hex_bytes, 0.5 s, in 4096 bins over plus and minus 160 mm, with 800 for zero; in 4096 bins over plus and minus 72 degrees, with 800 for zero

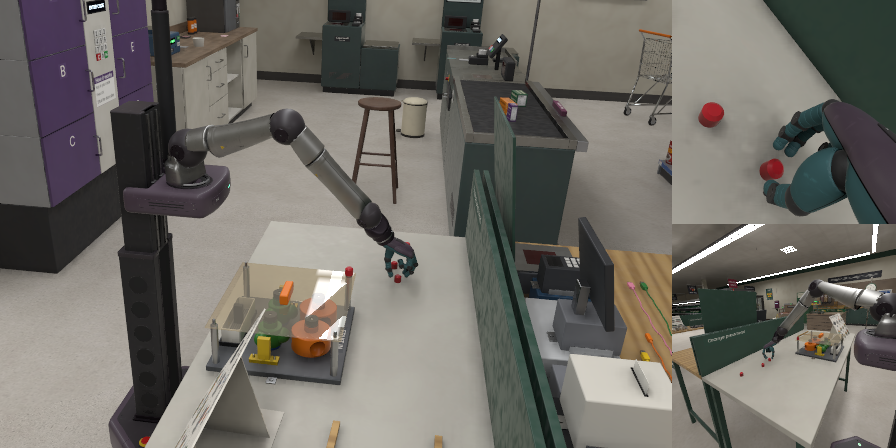R 227 933 1750, 0 100 0, 97 0 23, 32, tips 15 24 125, 24 71 125, 6 71 125, -10 40 66, -22 39 59. Base. Camera 964, 1 40 91, 100 -4 0

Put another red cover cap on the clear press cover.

8077FD854806802807D8480285F809800793800800793800800800800800800800800800800
